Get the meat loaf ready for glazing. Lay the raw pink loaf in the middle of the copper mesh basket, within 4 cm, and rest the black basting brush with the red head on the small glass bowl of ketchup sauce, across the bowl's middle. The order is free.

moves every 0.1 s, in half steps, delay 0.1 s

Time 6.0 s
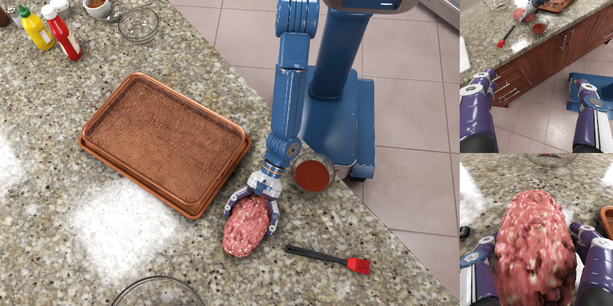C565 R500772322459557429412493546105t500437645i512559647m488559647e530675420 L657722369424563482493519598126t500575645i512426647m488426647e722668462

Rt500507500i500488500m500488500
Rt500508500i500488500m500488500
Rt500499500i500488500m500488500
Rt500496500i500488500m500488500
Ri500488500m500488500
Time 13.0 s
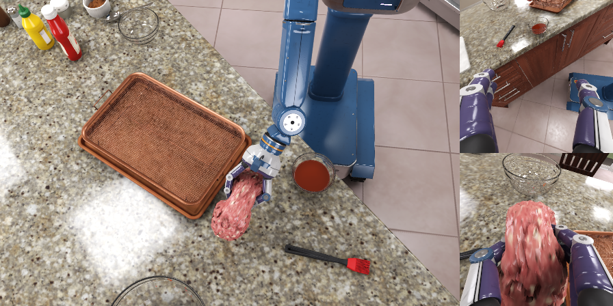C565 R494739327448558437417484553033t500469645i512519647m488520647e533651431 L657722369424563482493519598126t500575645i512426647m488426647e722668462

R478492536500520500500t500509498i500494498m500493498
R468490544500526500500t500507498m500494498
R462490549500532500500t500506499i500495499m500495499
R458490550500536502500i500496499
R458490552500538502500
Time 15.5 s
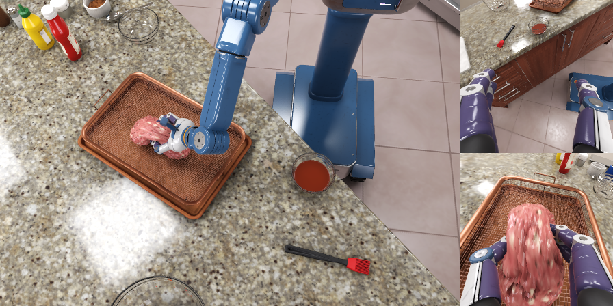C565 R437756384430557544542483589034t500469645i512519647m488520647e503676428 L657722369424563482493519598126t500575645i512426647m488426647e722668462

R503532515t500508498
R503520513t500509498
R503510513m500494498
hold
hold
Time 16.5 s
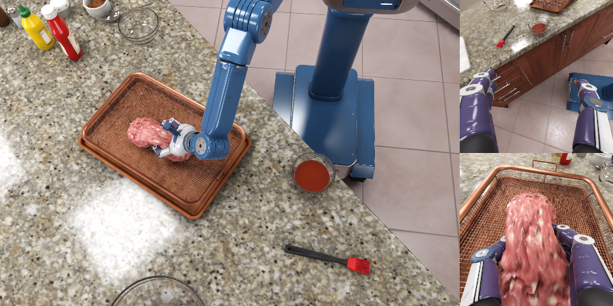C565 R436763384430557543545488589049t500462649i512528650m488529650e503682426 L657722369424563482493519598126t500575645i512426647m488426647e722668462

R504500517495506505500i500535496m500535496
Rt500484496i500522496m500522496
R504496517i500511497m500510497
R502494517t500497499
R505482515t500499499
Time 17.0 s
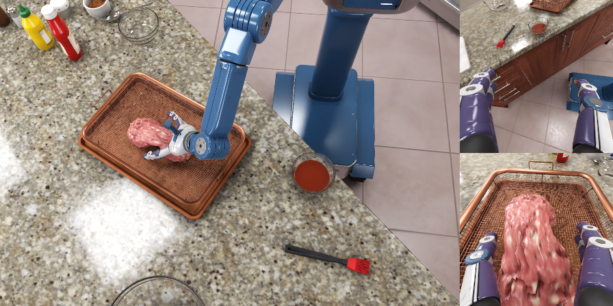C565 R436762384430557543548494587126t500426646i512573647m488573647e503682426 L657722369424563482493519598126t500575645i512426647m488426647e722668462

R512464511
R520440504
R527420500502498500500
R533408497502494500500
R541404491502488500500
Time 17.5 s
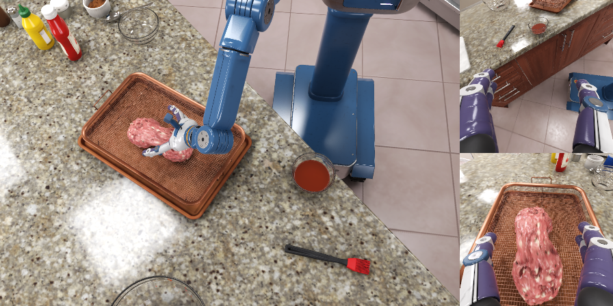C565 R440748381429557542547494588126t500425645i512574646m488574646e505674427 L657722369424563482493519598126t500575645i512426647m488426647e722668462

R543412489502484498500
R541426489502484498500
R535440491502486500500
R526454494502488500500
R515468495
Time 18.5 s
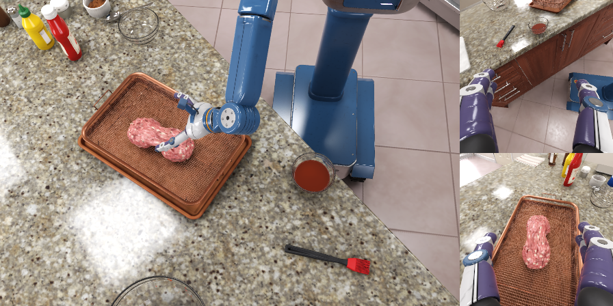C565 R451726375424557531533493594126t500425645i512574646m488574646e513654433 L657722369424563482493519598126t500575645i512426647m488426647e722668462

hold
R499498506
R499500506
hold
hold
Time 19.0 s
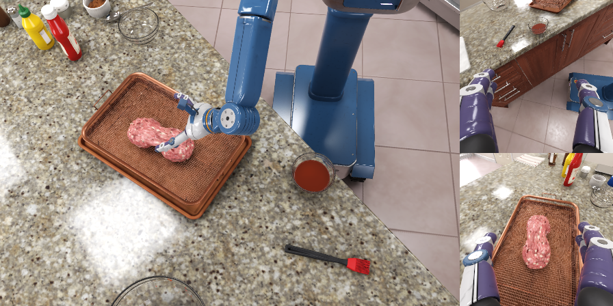C565 R451726375424557531533493594126t500425645i512574646m488574646e513655433 L657722369424563482493519598126t500575645i512426647m488426647e722668462

hold
R497496495498494502500t500512500i500488500m500487500
R494498482496488501500t500513500i500487500
R494498474494486501500t500512500i500488500m500488500
R493498476494486501500t500508500i500489500m500489500
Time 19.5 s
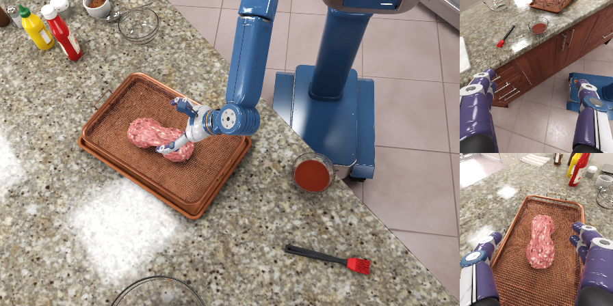C565 R450726371422557525527495596109t500436646i512563647m488562647e513655432 L657722370424563482493519598126t500575645i512426647m488426647e722668462

R494498482496488501500t500506500i500488500m500488500
R496498489498490502500t500506500i500488500m500488500
R498498498t500506500i500489500m500489500
Rt500507500i500488500m500488500
Rt500508500i500488500m500488500
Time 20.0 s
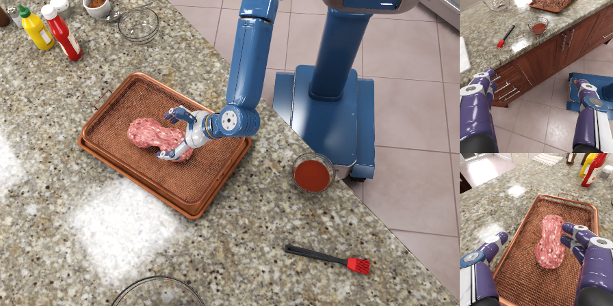C565 R449727366420558517520497598084t500445646i512547647m488546647e514656432 L657722369424563482493519598126t500575645i512426647m488426647e722668462

Rt500509500i500489500m500495500
Rt500509500i500495500m500495500
Rt500509500i500497500m500496500
Rt500509500
R501496506t500501500i500496500m500496500
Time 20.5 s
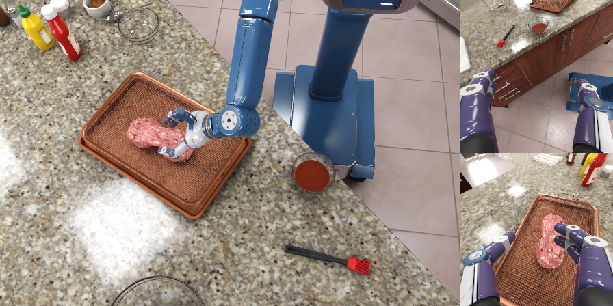C565 R449727366420558517520498598061t500458646i512536647m488536647e514656432 L657722369424563482493519598126t500575645i512426647m488426647e722668462

R500494498498496502500t500509498i500490498m500490498
R502490480497486503500t500503499i500498499m500498499
R506482456499472506500t500503500i500502500m500502500
R513476431500458510500
R526468410499446512500
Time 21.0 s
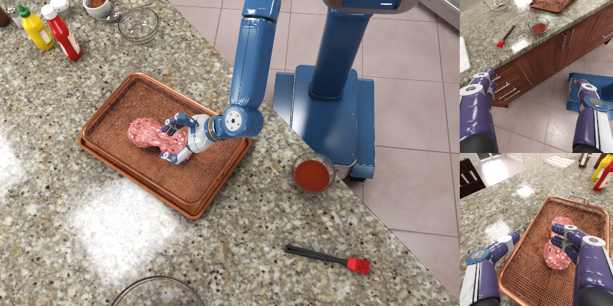C565 R450724358417556506506499600052t500464645i512533646m488533646e515655432 L657722370424563482493519598126t500575645i512426647m488426647e722668462

R543460389501434515500
R566452371504420519500
R594450365507410524500
R627450363510402529500
R660454370515396534500
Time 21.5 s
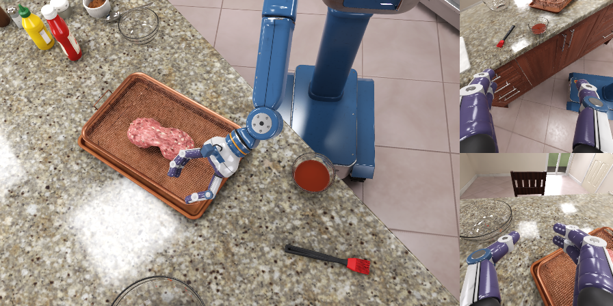C565 R467713324423543453444490582054t500464646i512535646m488535646e523654430 L657722369424563482493519598126t500575645i512426647m488426647e722668462

R687464388518390539500
R694476412515392534500
R683486441512400521500
R671494467510408510500
R661498487508410508500
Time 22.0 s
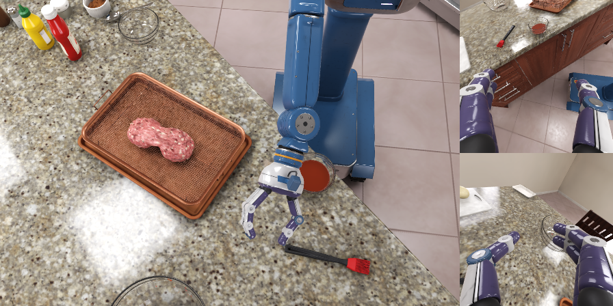C565 R514705295478538410408462507054t500464646i512535647m488535646e534653429 L657722370424563482493519598126t500575645i512426647m488426647e722668462

R648506509506414510500
R639514529506418510500
R623520546510428510500
R586528554515440507500
R505550552523466489500
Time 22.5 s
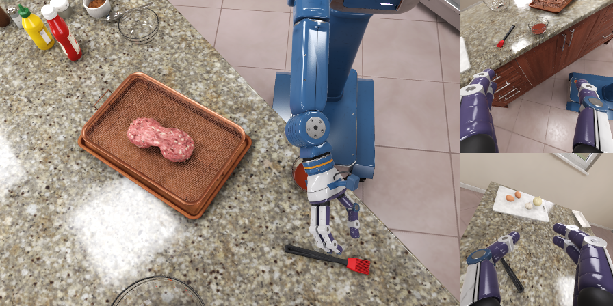C565 R551708295534547419429456445054t500464646i512535647m488535646e536657427 L657722369424563482493519598126t500575645i512426647m488426647e722668462

R429572550533490471500
R398586551536504467500
R413580550530506474500
R444566547524506483500
R478546542517504489500
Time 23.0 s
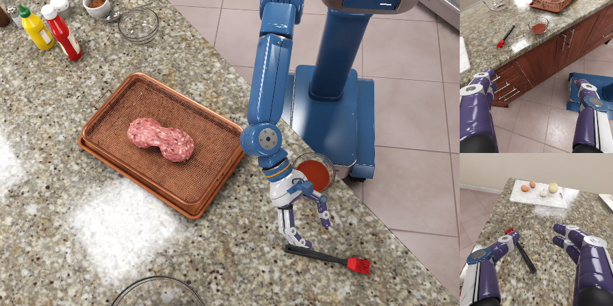C565 R533720302549554431427483434054t500464646i512535647m488535646e523666424 L656722369424563482493519598126t500575645i512426647m488426647e722668462

R500530535
hold
hold
hold
R508530528 L509502523
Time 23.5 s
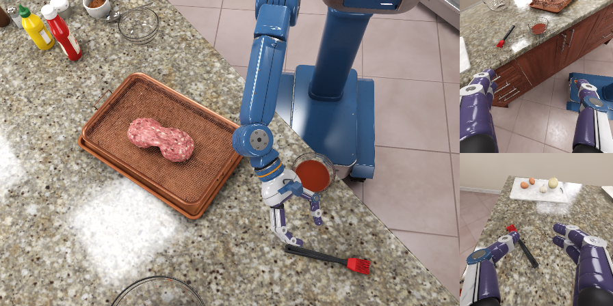C565 R531722303549555432425487435054t500464646i512535647m488535646e520668424 L657722369424563482493519598126t500575645i512426647m488426647e722668462

R508538528e501586478 L509512523e469468466
R508550528e501600478 L509524523e469482466
R508562528e501612478 L507536522e469494466
R506570526e501616478 L507546522e469502464
R506574526504500499500e501620478 L507554522e469504464
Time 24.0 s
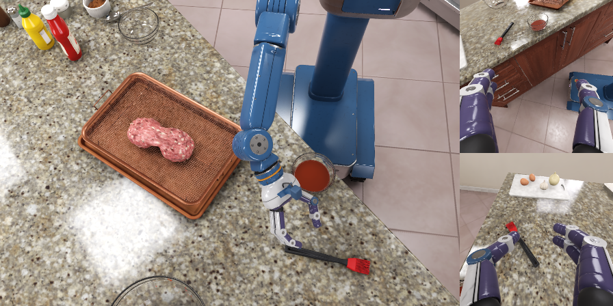C565 R531728303549555433425487435054t500464646i512535647m488535646e520673424 L657729369424563482493519598126t500575645i512426647m488426647e722673461

R506572526e501618478 L509552523e471504465
R507566524e500616480 L509544523500500500500e471502465
R507556524e500610480 L508536520e471496467
R506554526e500608480 L507536522e469496466
R505556524502500498500e500608482 L507538522e471500467
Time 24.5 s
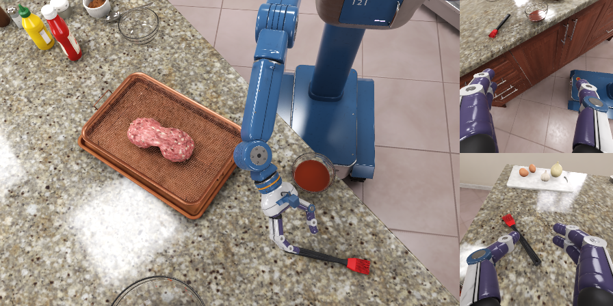C565 R531741303549555433425487435054t500464646i512535647m488535646e520686424 L657742369424563482493520598126t500575645i512426647m488426647e722684461

R505554524e500610480 L508538520e471500467
R505556522e500610480 L508542520e471502467
R505552522e500608480 L508540520e471502467
R505552522e500608482 L508538520e470502469
R505552522e500608482 L508540520e470504469
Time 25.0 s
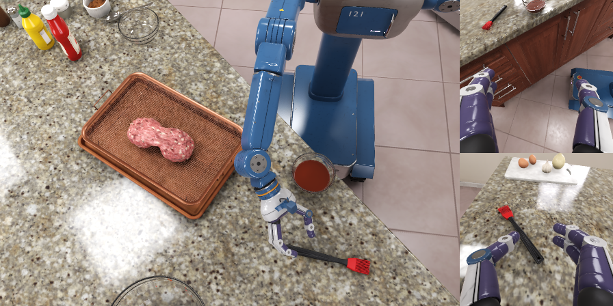C565 R531752303549555433425487435054t500464646i512535647m488535646e520698423 L657753369424563482493520598126t500575645i512426647m488426647e722695461

R505552522500498500500e500608482 L506540520e472504469
R506544520e500606482 L506534520e472502471
R504532519e502598482 L506524520e472496471
R504518519 L508508520
hold
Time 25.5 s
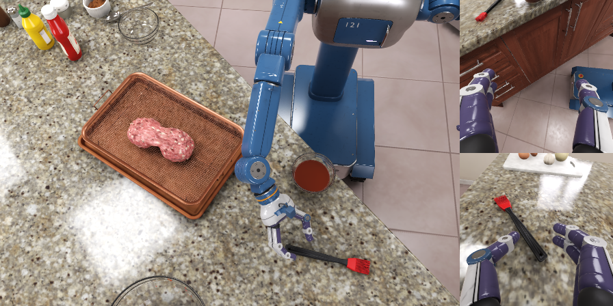C565 R532761303549555433426486434054t500464646i512535647m488535646e520709424 L657762369424563482493520598126t500575645i512426647m488426647e722706461

hold
hold
hold
R506524518
R511538517500502500500
R513544515
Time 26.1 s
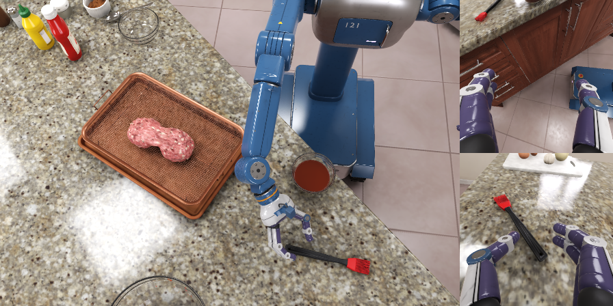C565 R532763303549555433426486434054t500464646i512535647m488535646e520710423 L657762370424563482493520598126t500575645i512426647m488426647e722706461

R513540515
R511532515
R509524516
hold
hold
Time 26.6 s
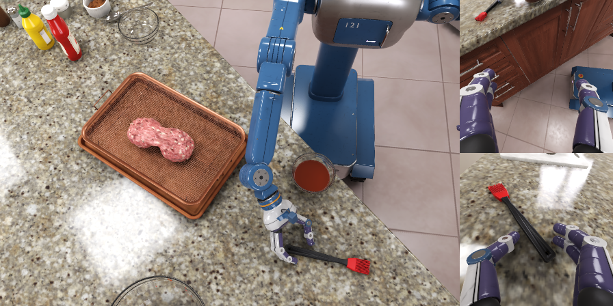C565 R534771302549555432425486435054t500464646i512535647m488535646e521714422 L657762370424563482493520598126t500575645i512426647m488426647e722706461

hold
hold
R504506519500500500500t500505500i500495500m500495500
R504506519498500502500
R504504517497498503500t500505500i500495500m500495500
Rt500505500i500495500m500495500
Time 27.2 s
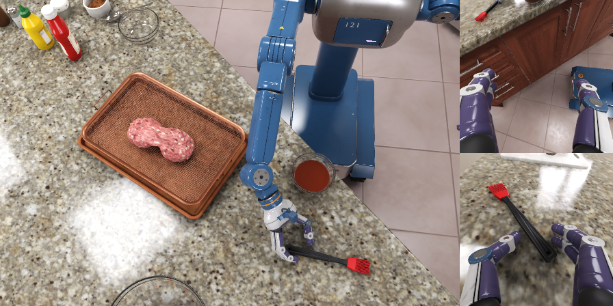C565 R534771302548554431425485435047t500467646i512531647m488531647e521713422 L657762370424563482493520598126t500575645i512426647m488426647e722706461

R502506517499498504500t500505500i500495500m500495500
R502506517497496503500t500505500i500495500m500495500
R502506517497496505500t500505500i500495500m500495500
R502506517497496505500t500506500i500495500m500495500
R502508517497496505500i500495500m500495500
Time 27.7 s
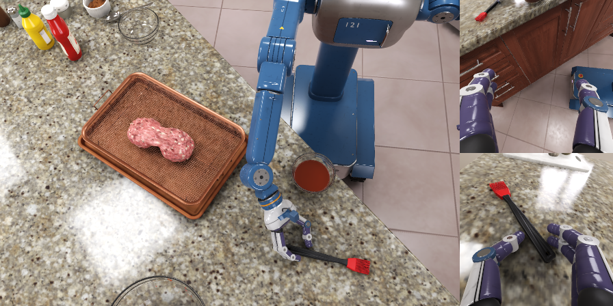C565 R534771302548555432428481433035t500472646i512525647m488525647e521714422 L657762370424563482493520598126t500575645i512426647m488426647e722706461

R502508517497496505500t500506500i500495500m500495500
R502508517496496507500t500506500i500495500m500495500
R502508517494494507500t500506500i500495500m500495500
R502508517497496505500t500500499i500495500m500500499
Ri500495500
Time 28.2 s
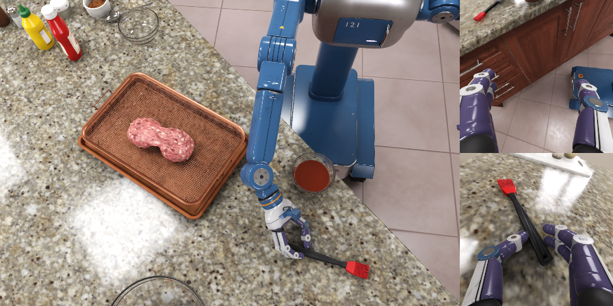C565 R534771302549554431432474431023t500479646i512518647m488519647e521713422 L657762370424563482493520598126t500575645i512426647m488426647e722706461

Ri500495500m500501500
Ri500495500
R500508516t500498501i500495500m500501501
Ri500495500
R503504525500498500500i500495500
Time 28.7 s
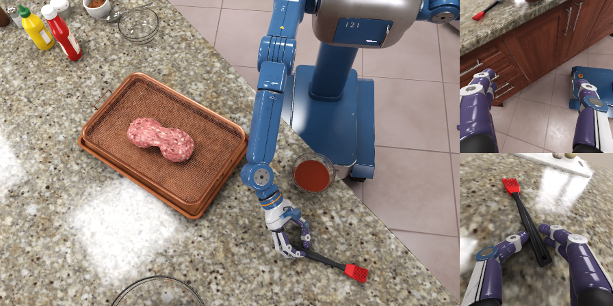C565 R534771302548554431432474431020t500478645i512511647m488521647e521713422 L657762370424563482493520598126t500575645i512426647m488426647e722706461

R504504538500496500500i500495500
R503504552500492502500t500500501i500499499m500498499
R504504562500490502500t500503499i500497498m500494498
R506502563500490500500t500506499i500495498m500492498
R506502557500492500500t500505498i500495498m500492498
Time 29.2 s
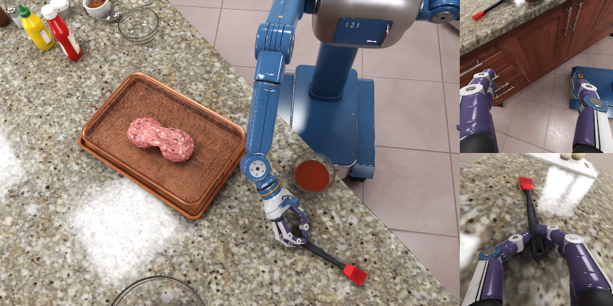C565 R534772311551554433435473428012t500483644i512506645m488519646e520705425 L657762370424563482493520598126t500575645i512426647m488426647e722706461

R504500546500492500500
R504500536500494500500t500504499i500497499m500492498
R503500523
hold
Rt500504499
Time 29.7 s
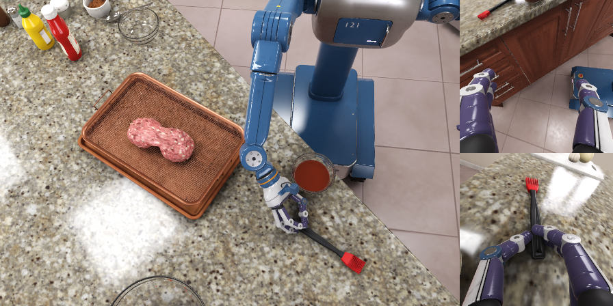C565 R535772319554554436439473426007t500485644i512500644m488518646e518697429 L657762370424563482493520598126t500575645i512426647m488426647e722706461

Ri500499500m500491498
Rt500503499m500493498
R501498506t500501500m500498500
R501496506t500499500i500502500m500501500
Rt500497500i500504500m500503500
R503492505t500495500i500506501m500505500
R508476500t500485500i500523502m500513499
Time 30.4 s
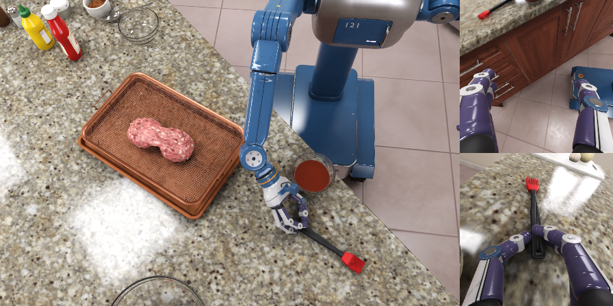C565 R535772319554554436439473426011t500483644i512502644m488520647e518697429 L657762370424563482493520598126t500575645i512426647m488426647e722706461

R518460494502500498500t500488501i500523502m500509500
R540466476505498497500t500493501i500519502m500504500
R562482461507498495500i500510501m500499500
R569496458509498496500
R563500465509498496500
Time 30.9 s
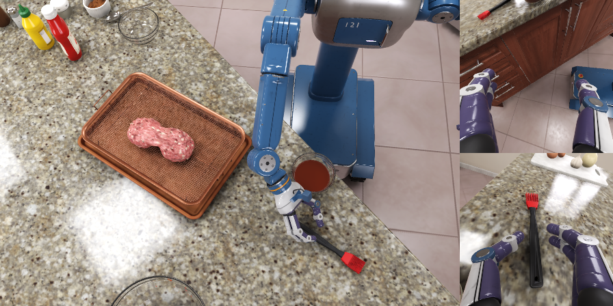C565 R544766312556556439439478424038t500472645i512525646m488528647e523700427 L657762370424563482493520598126t500575645i512426647m488426647e722706461

R550504480507500497500i500502500
R534504495505500497500i500501500
R519500506
R507500514
hold
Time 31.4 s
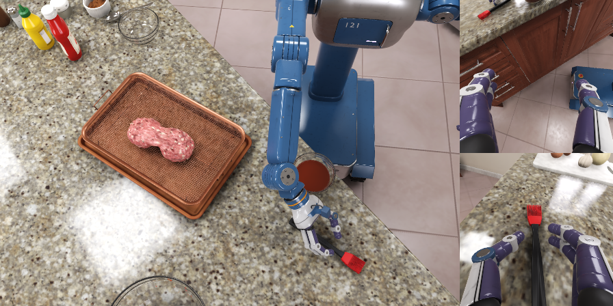C565 R554766305558558443440483422038t500472645i512527646m488527646e529711421 L657762370424563482493520598126t500575645i512426647m488426647e722706461

hold
hold
hold
R502520519497500495500
R502534517492500490500
R502538517492498490500
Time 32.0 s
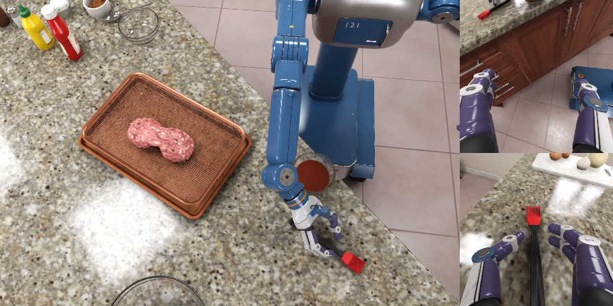C565 R554768305559555441439482423038t500472645i512527646m488527646e529711421 L657762370424563482493520598126t500575645i512426647m488426647e722706461

R503528515494498492500
hold
R504508519498500498500
hold
R504506519
